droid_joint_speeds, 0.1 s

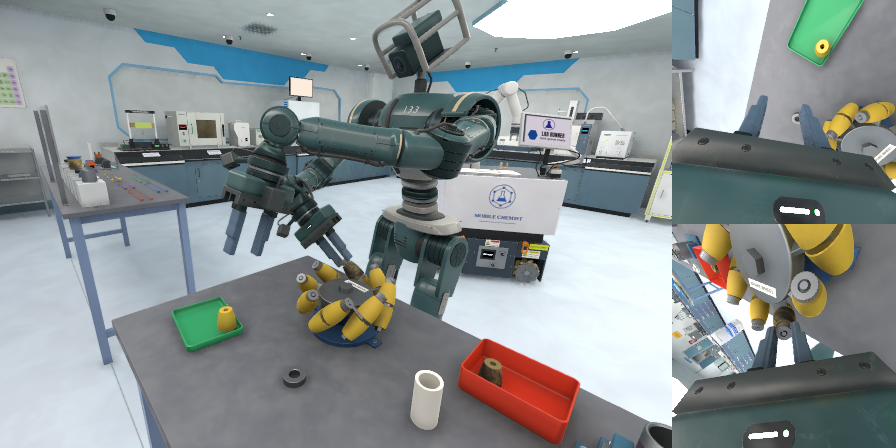R joints 57 -11 -57 49 -96 82 -161, 432 191 116, -39 59 -71, 31 -64 -70, 20. L joints 80 28 -69 55 -116 80 -48, 681 256 216, 35 2 -94, -90 -29 -34, 45. Torso joints 490. Base. Camera 825 762 424, -52 -80 -31, -84 54 3

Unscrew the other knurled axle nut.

[0.00, 0.00, 0.00, 0.00, 0.00, 0.00, 0.00, 0.92, 0.00, 0.00, 0.00, 0.00, 0.00, 0.00, 0.00, 0.59, 0.000, 0.000, 0.000, 0.00]
